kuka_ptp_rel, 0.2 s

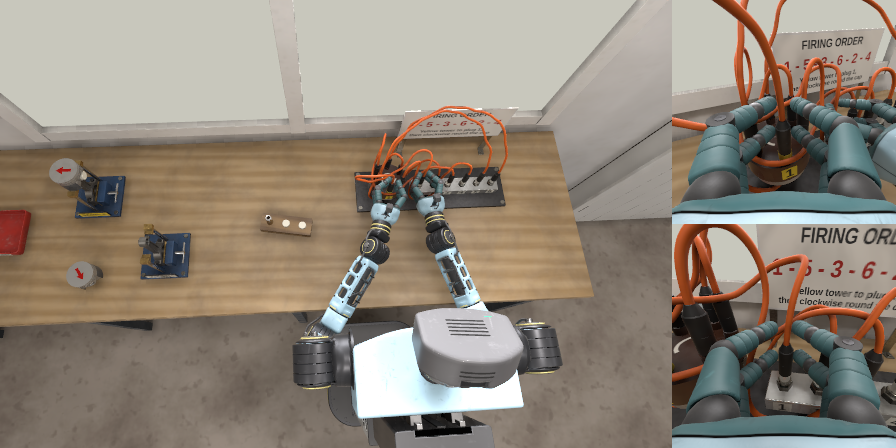R joints 1 4 -18 96 -50 -16 141, 610 -130 120, 99 10 -7, 10 -99 4, 13, tips 18 -14 130, 19 16 130, -19 18 130, -19 -15 130. L joints 4 2 -34 100 -45 -20 133, 570 -18 166, 94 -34 -3, -34 -94 -8, 13, tips 18 14 130, 19 -15 130, -19 -17 131, -19 16 130. Torso joints 769. Base. Camera 78 209 1306, 31 -4 -95, -6 -100 2

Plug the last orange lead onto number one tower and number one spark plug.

R: PTP_REL {A1 -0.29, A2 0.01, A3 0.00, A4 0.40, A5 -0.09, A6 -0.02, A7 -0.03}
R: GRIP(31.1)
R: SET_thumb({thumb_x 1.1, thumb_y -4.5, thumb_z 0.1})
R: SET_index({index_x 0.0, index_y 1.9, index_z 1.3})
R: SET_middle({middle_x 0.0, middle_y 1.1, middle_z 1.0})
R: SET_ring({ring_x 0.0, ring_y -3.6, ring_z 0.4})
L: PTP_REL {A1 -0.28, A2 0.04, A3 -0.03, A4 0.37, A5 -0.14, A6 -0.03, A7 -0.04}
L: GRIP(28.4)
L: SET_thumb({thumb_x 0.1, thumb_y -0.1, thumb_z -0.4})
L: SET_index({index_x 0.0, index_y -1.1, index_z -0.1})
L: SET_middle({middle_x 0.0, middle_y -1.0, middle_z -0.5})
SET_base({forward 0.5, left 0.0, turn_left 0.00})
